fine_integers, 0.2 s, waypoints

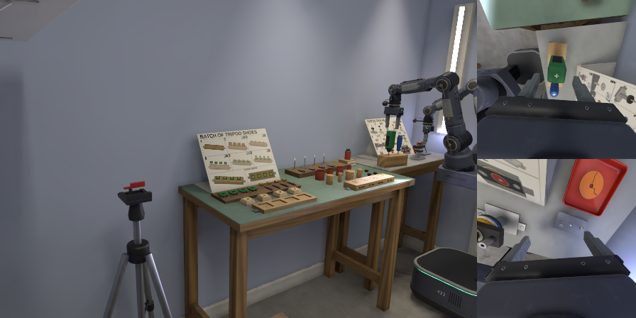R 484 -242 103, 0 0 -100, 44 -90 0, 110. L 417 285 254, 0 0 -100, 99 -16 0, 67. Base. Camera -902 2296 548, 81 -54 -23, -55 -84 2
48438,-24208,10293,30587,7072,-28,10982,41709,28490,25354,-23928,-20324,38,6660,0,0,0

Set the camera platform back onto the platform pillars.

49816,-27737,7398,31375,924,-50,10982,41678,28531,25344,-23803,-20420,-23,6660,5,-62,3
